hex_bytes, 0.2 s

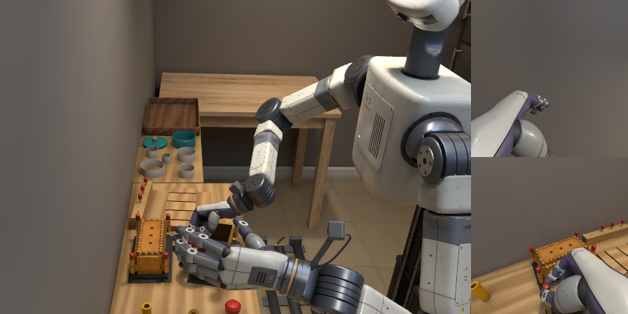R -62 821 1040, -38 74 -55, -83 0 56, 0, tips 15 37 124, 16 59 125, 6 45 63, -10 42 56, -22 41 51. L -12 479 643, -61 -3 79, 78 19 60, 96, tips 15 12 123, 21 -106 124, 4 -106 125, -13 -107 122, -28 -104 102. Base. Camera 953, 3 47 88, 100 -6 0

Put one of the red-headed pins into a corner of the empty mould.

7DD7FD82C800800800FF3800800800800800800800800800800800800800800800800800800800800800000800800800800800800800800800800800800800800800800800800
